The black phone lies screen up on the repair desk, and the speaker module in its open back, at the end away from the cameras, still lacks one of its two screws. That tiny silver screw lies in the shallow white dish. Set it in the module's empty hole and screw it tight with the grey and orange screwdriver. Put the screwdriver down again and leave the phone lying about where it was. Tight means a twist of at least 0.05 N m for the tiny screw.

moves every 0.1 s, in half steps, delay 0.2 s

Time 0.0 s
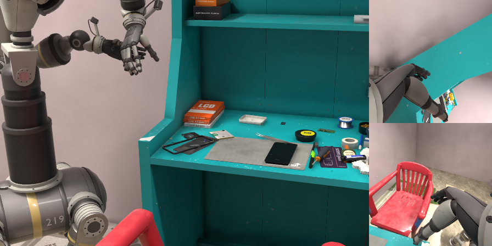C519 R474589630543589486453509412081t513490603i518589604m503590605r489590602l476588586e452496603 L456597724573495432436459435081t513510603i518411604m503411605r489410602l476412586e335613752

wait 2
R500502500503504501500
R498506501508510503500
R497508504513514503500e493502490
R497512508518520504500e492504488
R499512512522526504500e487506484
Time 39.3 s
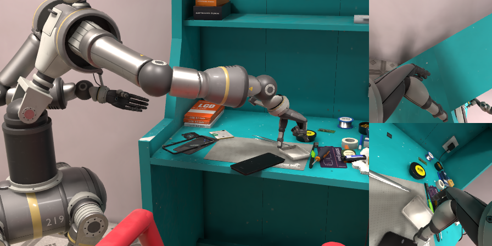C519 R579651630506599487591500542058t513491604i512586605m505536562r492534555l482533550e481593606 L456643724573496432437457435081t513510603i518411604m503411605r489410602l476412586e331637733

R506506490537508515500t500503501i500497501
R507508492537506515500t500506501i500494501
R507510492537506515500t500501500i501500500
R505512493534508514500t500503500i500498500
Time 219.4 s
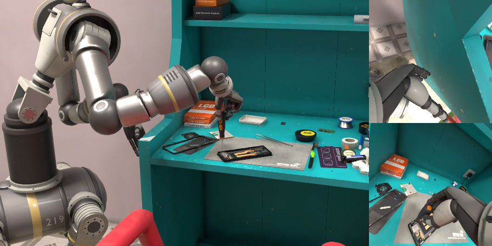C519 R527631635485598515570500572014t514524605i521552606m506550605r491537547l482535543e448616596 L464668675525541412469418453081t513510603i518411604m503411605r489410602l476412586e391663750

R500502500500520500500
R499504498500518500500
hold
hold
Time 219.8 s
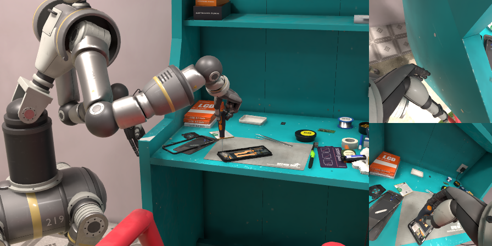C519 R527631635487598517579500562014t513524605i521552606m506550605r491537547l482535543e445618597 L464668675525541412469418453081t513510603i518411604m503411605r489410602l476412586e391663750

hold
R498502501500522500500
R497502499500544500500
R495504498500552500500
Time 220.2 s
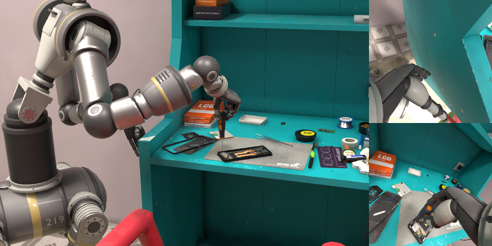C519 R527631635488598518581500558014t513524605i521552606m506550605r491537547l482535543e444618597 L464668675525541412469418453081t513510603i518411604m503411605r489410602l476412586e391663750

R497504499500552500500t504511496m500499499
R497502499501552502500
R497504499501552502500
R496502502500552500500
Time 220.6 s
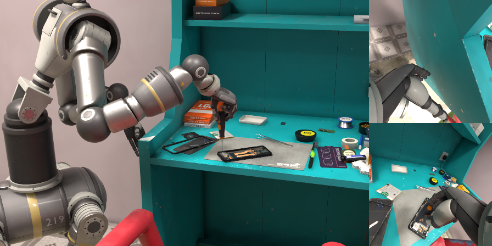C519 R527631635495598520596500527014t513525605i521552606m506550605r491537547l482535543e439622598 L464668675525541412469418453081t513510603i518411604m503411605r489410602l476412586e391663750

R496502502500552500500
R496502502500550500500
R496502502500550500500
R496502502500552500500
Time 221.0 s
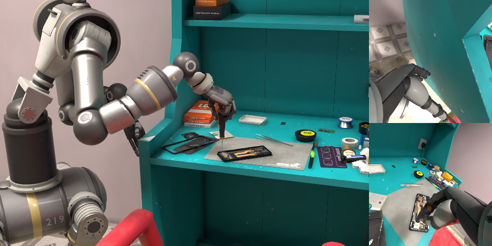C519 R526631635504598521599500484014t514525604i521552606m506550605r491537547l482535543e437624599 L464668675525541412469418453081t513510603i518411604m503411605r489410602l476412586e391663750

R498502501500548500500
R498502501500530500500
hold
hold
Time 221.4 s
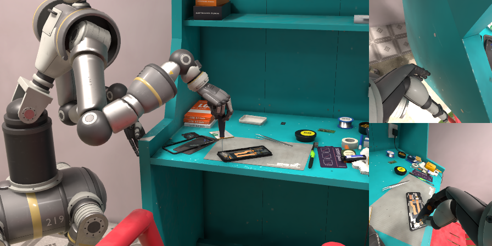C519 R526631635511598519588499453014t514525604i521552606m506550605r491537547l482535543e440624599 L464668675525541412469418453081t513510603i518411604m503411605r489410602l476412586e391663750

hold
R500496500
R500490500498492501500
R504492498498458501500
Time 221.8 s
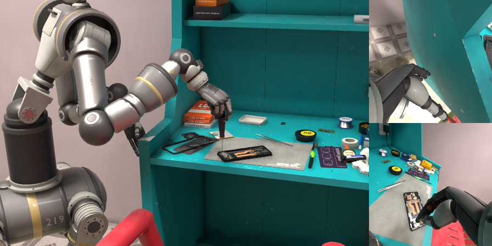C519 R526631635512598519586499449014t514525604i521552606m506550605r491537547l482535543e440624599 L464668675525541412469418453081t513510603i518411604m503411605r489410602l476412586e391663750

R505496497501422502500
R505498497502406499500
R506500499502402499500t502511497m500499500
R507500501500402500500
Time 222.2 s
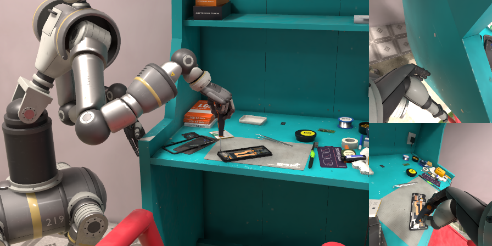C519 R526630635501598522600500495014t514524604i521552606m506550605r491537547l482535543e437623598 L464668675525541412469418453081t513510603i518411604m503411605r489410602l476412586e391663750

R507498501499402498500e543472492
R506500504499400498500
R505500504500400500500
R505500504500402500500
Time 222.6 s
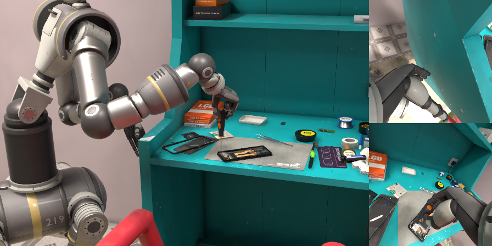C519 R527630635488598518583500556014t514524604i521552606m506550605r491537547l482535543e442618596 L464668675525541412469418453081t513510603i518411604m503411605r489410602l476412586e391663750

R503498505502408499500
R501500502502442499500
R500502500
hold
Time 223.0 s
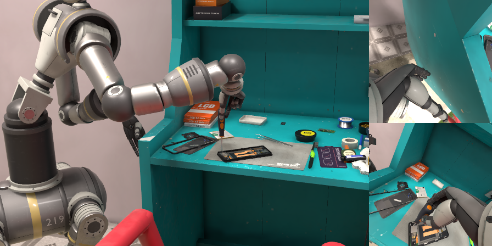C519 R527630636479598506527500596014t514524604i521552606m506550605r491537547l482535543e459605595 L464668675525541412469418453081t513510603i518411604m503411605r489410602l476412586e391663750

hold
R504502503503506501500
R505502504504512500500
R504502503503514501500
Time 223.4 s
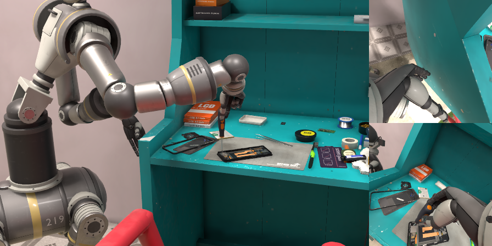C519 R528630636479598506526499597014t514524604i521552606m506550605r491537547l482535543e459605595 L464668675525541412469418453081t513510603i518411604m503411605r489410602l476412586e391663750

R502502499500512500500
R500502500500508500500
Rt501511498
R500500500
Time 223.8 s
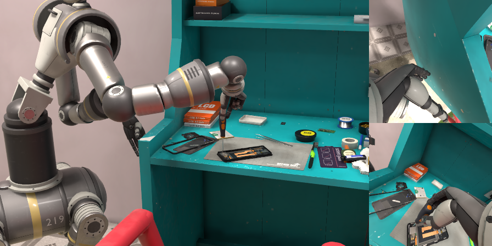C519 R528631636479597510535498593014t514524604i521552606m506550605r491537547l482535543e457607596 L464668675525541412469418453081t513510603i518411604m503411605r489410602l476412586e391663750

hold
hold
R499498498
R496498497500502500500
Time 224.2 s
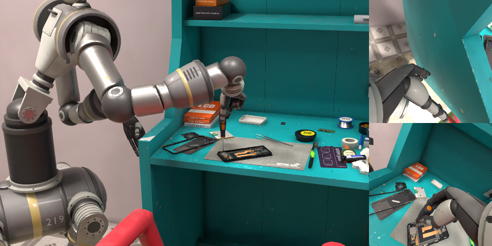C519 R528631636479597510536498593014t513524605i521552606m506550605r491537547l482535543e457607596 L464668675525541412469418453081t513510603i518411604m503411605r489410602l476412586e391663750

R496500497500504500500
R499500498500504500500
hold
hold
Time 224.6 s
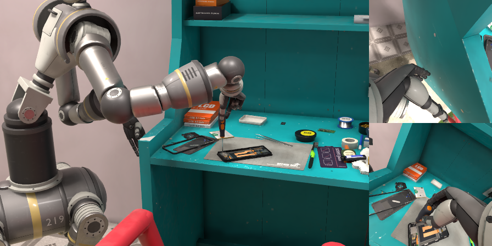C519 R528631636480597511537498593014t513524605i521552606m506550605r491537547l482535543e456608596 L464668675525541412469418453081t513510603i518411604m503411605r489410602l476412586e391663750

R499502498t503511497
R498502496
R498500496
R499500498
hold
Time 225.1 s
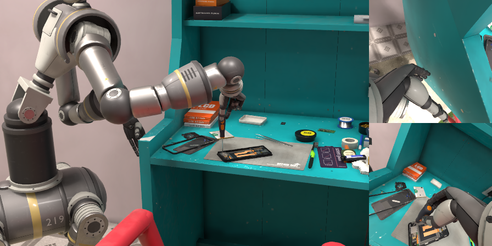C519 R528631635480597511538498593014t513524605i521552606m506550605r491537547l482535543e456608596 L464668675525541412469418453081t513510603i518411604m503411605r489410602l476412586e391663750

hold
R500502500
hold
R500504500
R500506500
hold
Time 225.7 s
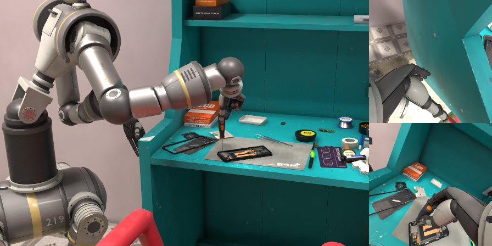C519 R527631635480597511538498593014t513524605i521552606m506550605r491537547l482535543e456608596 L464668675525541412469418453081t513510603i518411604m503411605r489410602l476412586e391663750

hold
R499504498500520500500
R496504497500538500500
R496504497500528500500
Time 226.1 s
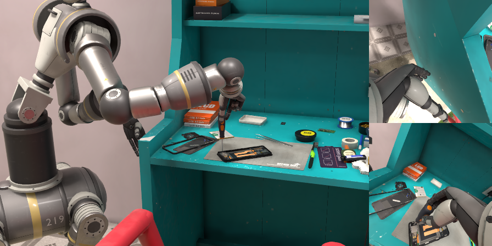C519 R528631635480597511539498592014t513525605i521552606m506550605r491537547l482535543e456608596 L464668675525541412469418453081t513510603i518411604m503411605r489410602l476412586e391663750

hold
R501504502500502500500
hold
R500504500500504500500
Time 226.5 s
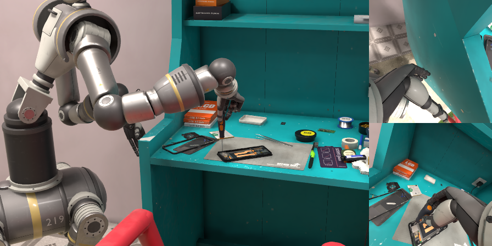C519 R527631635482597515554497584014t513525605i521552606m506550605r491537547l482535543e452612596 L464668675525541412469418453081t513510603i518411604m503411605r489410602l476412586e391663750

R499504498500520500500
R497504499498534501500
R497504499500526500500
hold
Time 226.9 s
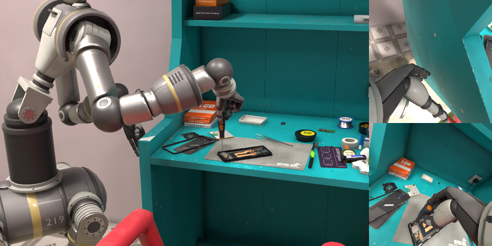C519 R527631635484597516562497578014t513525605i521552606m506550605r491537547l482535543e450614596 L464668675525541412469418453081t513510603i518411604m503411605r489410602l476412586e391663750

Rt504511497
hold
R500504500498504501500
R498504501498520501500
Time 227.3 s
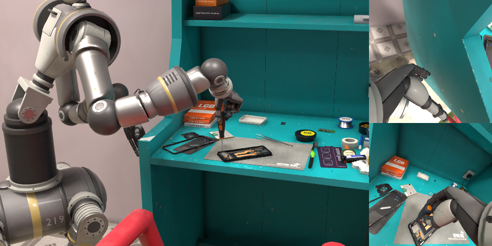C519 R527631635485597518568497573014t513525605i521552606m506550605r491537547l482535543e447616596 L464668675525541412469418453081t513510603i518411604m503411605r489410602l476412586e391663750

R497504499500532500500
R497504499500524500500
R500504500500510500500
hold
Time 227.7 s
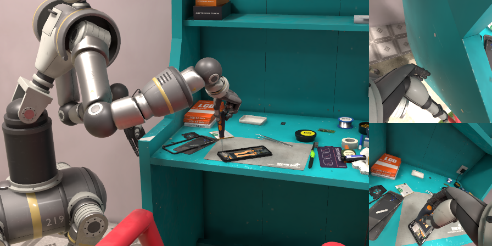C519 R527631635488597519579497562014t514525605i521552606m506550605r491537547l482535543e444618596 L464668675525541412469418453081t513510603i518411604m503411605r489410602l476412586e391663750

hold
R497504499500520500500
R496504500500536500500
R496504500500526500500
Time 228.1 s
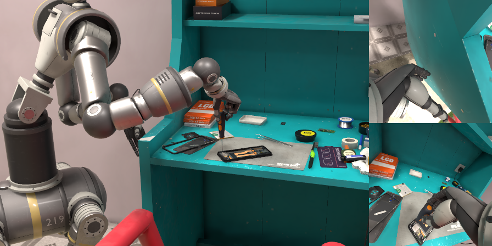C519 R527631635489597520580497559014t514525605i521552606m506550605r491537547l482535543e444618596 L464668675525541412469418453081t513510603i518411604m503411605r489410602l476412586e391663750

R500504500501510502500
hold
hold
R500506500
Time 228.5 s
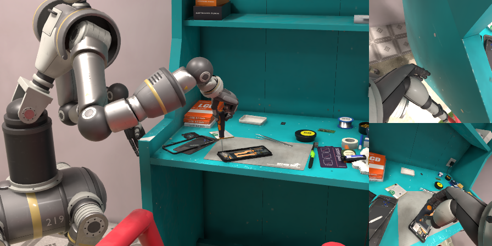C519 R526631635491597522589497546014t514525605i521552606m506550605r491537547l482535543e440620597 L464668675525541412469418453081t513510603i518411604m503411605r489410602l476412586e391663750

hold
R500506500
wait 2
R498506501498512501500
R498506501498524501500
R497506499500528500500
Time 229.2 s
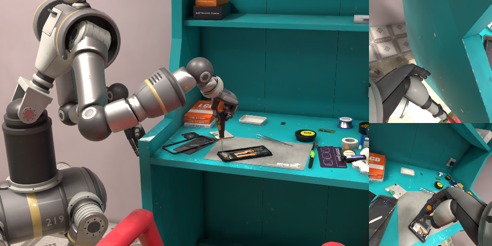C519 R526632635492597522589497545014t514525605i521552606m506550605r491537547l482535543e440620597 L464668675525541412469418453081t513510603i518411604m503411605r489410602l476412586e391663750

R497506499500526500500
R498506501500516500500
hold
hold
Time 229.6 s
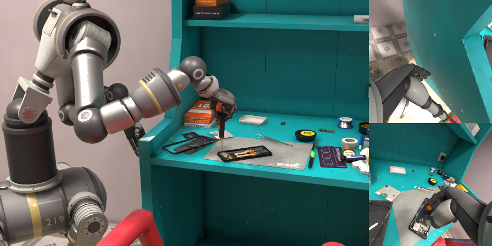C519 R526631635496597523596497527014t514525605i521552606m506550605r491537547l482535543e437622598 L464668675525541412469418453081t513510603i518411604m503411605r489410602l476412586e391663750

hold
R498508501498512501500
R497508499498524501500
R497506499501528502500
R498506501501526502500
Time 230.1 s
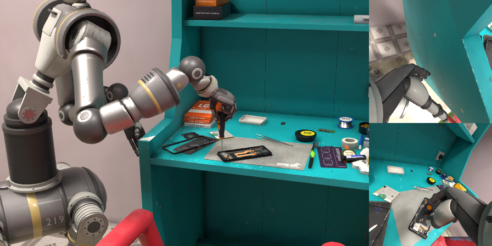C519 R526632635498597523598497521014t514525605i521552606m506550605r491537547l482535543e436623598 L464668675525541412469418453081t513510603i518411604m503411605r489410602l476412586e391663750

R498506501500518500500
hold
hold
hold
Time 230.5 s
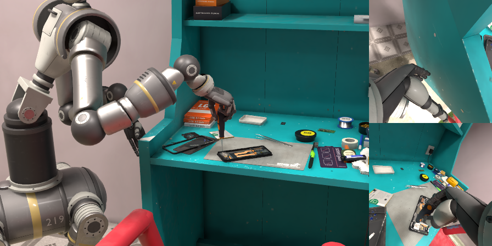C519 R526631635502597523600497506014t514525605i521552606m506550605r491537547l482535543e435624598 L464668675525541412469418453081t513510603i518411604m503411605r489410602l476412586e391663750

R499506503501514502500
R498506501501530502500
R496506502498538501500
R496506502498536501500
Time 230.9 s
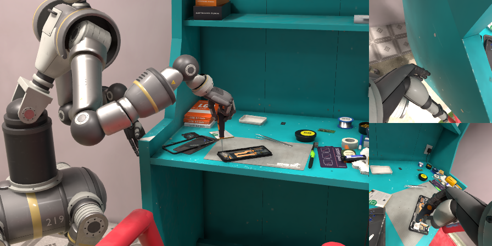C519 R526631635502597523600497502014t514525605i521552606m506550605r491537547l482535543e435624599 L464668675525541412469418453081t513510603i518411604m503411605r489410602l476412586e391663750

R498506501500522500500e500498500
R500506500
hold
hold
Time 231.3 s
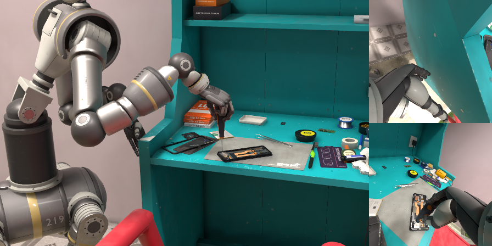C519 R525632635508597522598497479014t514525605i521552606m506550605r491537547l482535543e435625599 L464668675525541412469418453081t513510603i518411604m503411605r489410602l476412586e391663750

R501506502501512502500
R498506501501522502500
R498508501498524501500
R499508503498524501500
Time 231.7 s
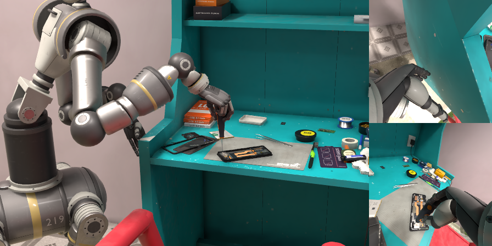C519 R525631635509597522596497473014t514525605i521552606m506550605r491537547l482535543e435625599 L464668675525541412469418453081t513510603i518411604m503411605r489410602l476412586e391663750

R499506503501526502500t502511497
R498506501501524502500
R498506501500516500500
hold
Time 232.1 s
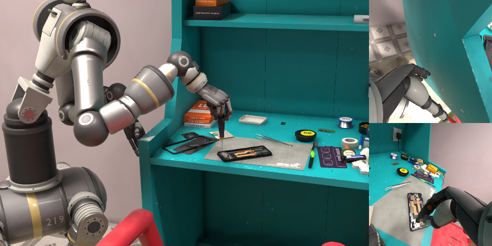C519 R525632636512597520591497458014t513525605i521552606m506550605r491537547l482535543e437625599 L464668675525541412469418453081t513510603i518411604m503411605r489410602l476412586e391663750

hold
R501508502499516503500
R499506503499530503500
R499506503500536500500
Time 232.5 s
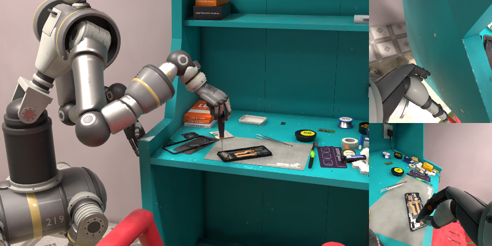C519 R525632636514597519587497450014t512525604i521552606m506550605r491537547l482535543e439625600 L464668675525541412469418453081t513510603i518411604m503411605r489410602l476412586e391663750

R499506503500536500500t505511497
R499506503501522502500
R501508502501508502500
R500506500
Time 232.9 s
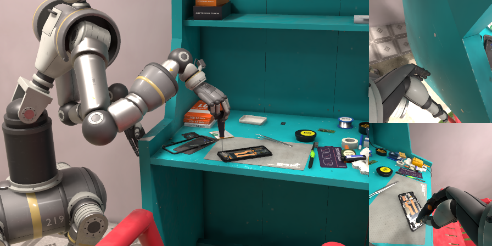C519 R525631636518597515573497432014t512525604i521552606m506550605r491537547l482535543e443624600 L464668675525541412469418453081t513510603i518411604m503411605r489410602l476412586e391663750

hold
hold
R500498500
R500490500498494501500
R503492496498460501500
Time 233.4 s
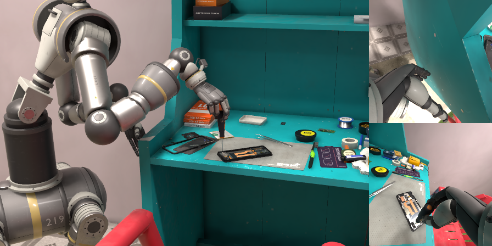C519 R525631636518597515571498430014t513525604i521552606m506550605r491537547l482535543e444624600 L464668675525541412469418453081t513510603i518411604m503411605r489410602l476412586e391663750

R504496494500422500500
R504500494500404500500
R506500495500402500500
R507500496500402500500
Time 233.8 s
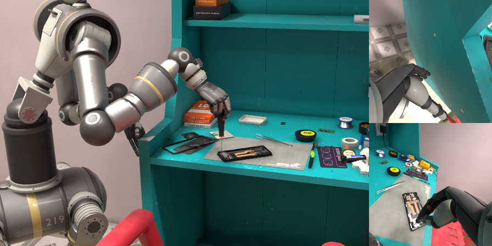C519 R525630636512597519589498454014t514525605i521553606m506550605r491537547l482535543e439625600 L464668675525541412469418453081t513510603i518411604m503411605r489410602l476412586e391663750

R508498498500402500500
R509500500499402498500
R508500503501400497500
R506500504502400499500
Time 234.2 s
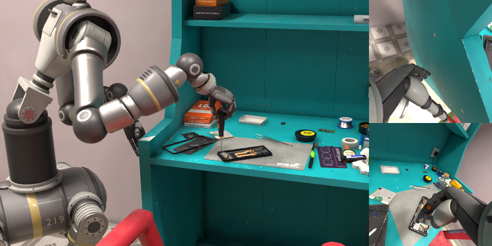C519 R526630635495597522597499525014t514525605i521553606m506550605r491537547l482535543e438621597 L464668675525541412469418453081t513510603i518411604m503411605r489410602l476412586e391663750

R506498504500408500500
R504500503500442500500
R500502500
hold
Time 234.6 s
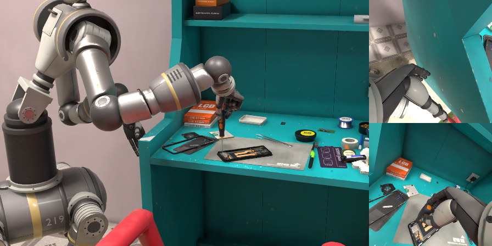C519 R527630635482597515556498583014t514525605i521553606m506550605r491537547l482535543e451611595 L464668675525541412469418453081t513510603i518411604m503411605r489410602l476412586e391663750

hold
Rt502511497
hold
R501500502500494500500
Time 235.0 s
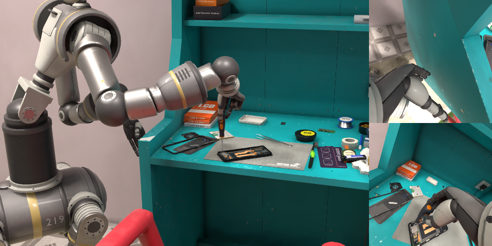C519 R527630635481597513548498587014t514525605i521553606m506550605r491537547l482535543e453610595 L464668675525541412469418453081t513510603i518411604m503411605r489410602l476412586e391663750

R503500505500470500500
R504500507500444500500
R505500509500432500500
R501500506500436500500
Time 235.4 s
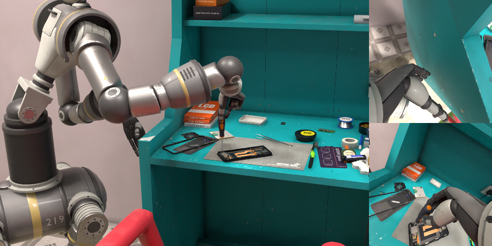C519 R528630636479597510534498594014t514525605i521553606m506550605r491537547l482535543e456607595 L464668675525541412469418453081t513510603i518411604m503411605r489410602l476412586e391663750

R501500502499462498500
hold
R500500500500498500500
R500500500
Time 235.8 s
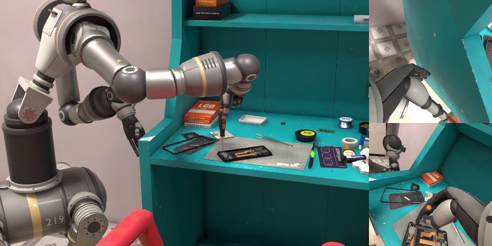C519 R528630636477597501498498600014t514525605i521553606m506550605r491537547l482535543e466594596 L464668675525541412469418453081t513510603i518411604m503411605r489410602l476412586e391663750

hold
hold
R500502500
hold
R498502501
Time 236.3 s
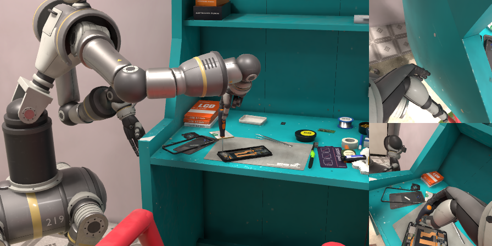C519 R528630636477597501498498600014t514525605i521553606m506550605r491537547l482535543e466594596 L464668675525541412469418453081t513510603i518411604m503411605r489410602l476412586e391663750

hold
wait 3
R501500497
Rt501511497
R500500500
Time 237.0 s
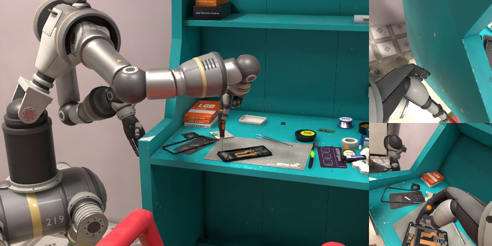C519 R528631636477597501498498600014t514525605i521553606m506550605r491537547l482535543e466594596 L464668675525541412469418453081t513510603i518411604m503411605r489410602l476412586e391663750

hold
hold
hold
R500502500
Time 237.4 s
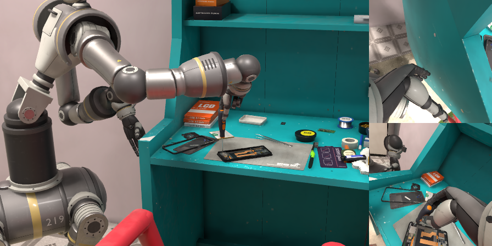C519 R528631636477597501498498600014t513525605i521552606m506550605r491537547l482535543e466594596 L464668675525541412469418453081t513510603i518411604m503411605r489410602l476412586e391663750

R500506500
R500510500
hold
hold
R499502498
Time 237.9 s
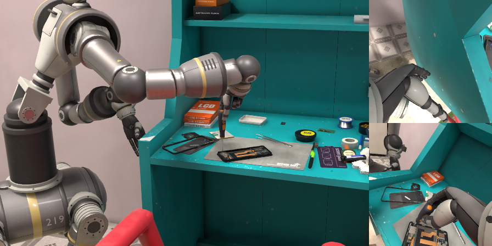C519 R528631636477597502498498600014t513525604i521552606m506550605r491537547l482535543e466594596 L464668675525541412469418453081t513510603i518411604m503411605r489410602l476412586e391663750

R499496498
hold
R500498500
Rt504511497
